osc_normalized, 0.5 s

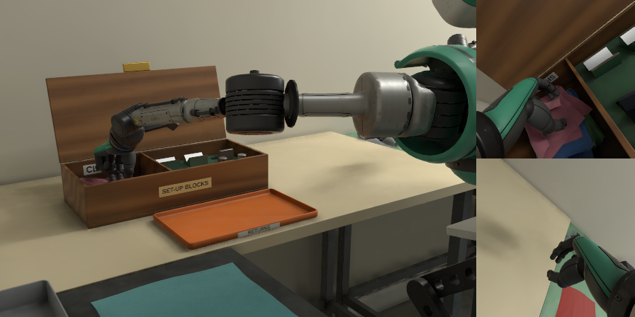R 485 -249 132, 0 1 -100, 100 0 0, 22, tips 15 28 124, 23 66 125, 6 65 125, -10 40 66, -22 39 60. L 637 564 47, 17 0 -99, -99 -1 -17, 52, tips 15 -13 124, 24 -80 125, 6 -80 126, -10 -40 66, -21 -39 60. Base. Camera -514 946 434, 82 -50 -27, -52 -85 -1

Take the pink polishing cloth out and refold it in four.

[0.000, 0.000, 0.000, 0.000, 0.000, 0.000, 0.53, 0.000, 0.000, 0.000, 0.000, 0.000, 0.000, 0.000, 0.000, 0.000, 0.000, 0.000, 0.000, 0.000, 0.000, 0.000, 0.003, -0.003, -0.010, 0.003, 0.006, 0.000, 0.13, 0.001, -0.039, 0.000, 0.000, 0.031, 0.000, 0.000, 0.032, 0.000, 0.000, 0.000, 0.000, 0.000, 0.000, 0.000, 0.000, 0.000, 0.000]
